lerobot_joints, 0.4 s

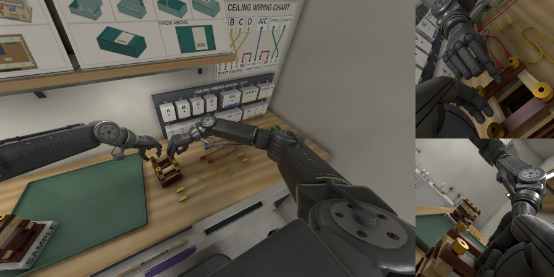R joints 61 40 -73 79 144 -57 -87, 516 -55 115, -4 60 -80, -6 80 60, 0, tips 17 37 67, 14 43 105, 5 37 62, -9 33 56, -18 32 50. L joints 98 28 -111 87 117 -40 -32, 541 19 123, 1 1 -100, -23 97 0, 29, tips 13 -18 105, 20 -60 105, 5 -60 105, -8 -34 56, -18 -33 51. Torso joints 712. Base. Head -25 44. Camera 122 -33 567, 65 -30 -69, -42 -91 0
{"right_j1.pos": 61.1, "right_j2.pos": 40.4, "right_j3.pos": -72.8, "right_j4.pos": 79.1, "right_j5.pos": 144.3, "right_j6.pos": -57.0, "right_j7.pos": -87.2, "right_grip.pos": 0, "right_thumb_x.pos": 17.5, "right_thumb_y.pos": 37.2, "right_thumb_z.pos": 67.4, "right_index_x.pos": 14.0, "right_index_y.pos": 42.7, "right_index_z.pos": 105.4, "right_middle_x.pos": 5.0, "right_middle_y.pos": 36.7, "right_middle_z.pos": 62.1, "right_ring_x.pos": -8.5, "right_ring_y.pos": 33.4, "right_ring_z.pos": 56.1, "right_little_x.pos": -18.5, "right_little_y.pos": 32.3, "right_little_z.pos": 50.2, "left_j1.pos": 97.8, "left_j2.pos": 28.1, "left_j3.pos": -111.1, "left_j4.pos": 86.7, "left_j5.pos": 117.1, "left_j6.pos": -39.7, "left_j7.pos": -31.8, "left_grip.pos": 36, "left_thumb_x.pos": 12.7, "left_thumb_y.pos": -18.3, "left_thumb_z.pos": 104.7, "left_index_x.pos": 19.7, "left_index_y.pos": -59.9, "left_index_z.pos": 105.4, "left_middle_x.pos": 5.0, "left_middle_y.pos": -60.4, "left_middle_z.pos": 104.9, "left_ring_x.pos": -8.1, "left_ring_y.pos": -33.6, "left_ring_z.pos": 55.7, "left_little_x.pos": -18.0, "left_little_y.pos": -32.7, "left_little_z.pos": 50.6, "t1.pos": 711.8, "forward.pos": 0.0, "left.pos": 0.0, "turn_left.pos": 0.0, "pan.pos": -25.0, "tilt.pos": 43.9}

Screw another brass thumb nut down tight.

{"right_j1.pos": 60.5, "right_j2.pos": 39.7, "right_j3.pos": -73.4, "right_j4.pos": 77.5, "right_j5.pos": 143.5, "right_j6.pos": -57.0, "right_j7.pos": -88.1, "right_grip.pos": 0, "right_thumb_x.pos": 17.4, "right_thumb_y.pos": 37.3, "right_thumb_z.pos": 67.4, "right_index_x.pos": 21.0, "right_index_y.pos": 14.0, "right_index_z.pos": 88.5, "right_middle_x.pos": 4.9, "right_middle_y.pos": 35.9, "right_middle_z.pos": 62.6, "right_ring_x.pos": -8.3, "right_ring_y.pos": 33.2, "right_ring_z.pos": 56.3, "right_little_x.pos": -18.4, "right_little_y.pos": 32.3, "right_little_z.pos": 50.1, "left_j1.pos": 109.0, "left_j2.pos": 25.4, "left_j3.pos": -126.1, "left_j4.pos": 95.5, "left_j5.pos": 102.3, "left_j6.pos": -25.2, "left_j7.pos": 5.7, "left_grip.pos": 36, "left_thumb_x.pos": 12.8, "left_thumb_y.pos": -18.2, "left_thumb_z.pos": 104.7, "left_index_x.pos": 19.4, "left_index_y.pos": -59.8, "left_index_z.pos": 105.3, "left_middle_x.pos": 5.5, "left_middle_y.pos": -60.4, "left_middle_z.pos": 104.7, "left_ring_x.pos": -8.9, "left_ring_y.pos": -33.6, "left_ring_z.pos": 55.7, "left_little_x.pos": -17.7, "left_little_y.pos": -32.7, "left_little_z.pos": 51.0, "t1.pos": 710.8, "forward.pos": 0.0, "left.pos": 0.1, "turn_left.pos": 0.0, "pan.pos": -24.9, "tilt.pos": 43.9}
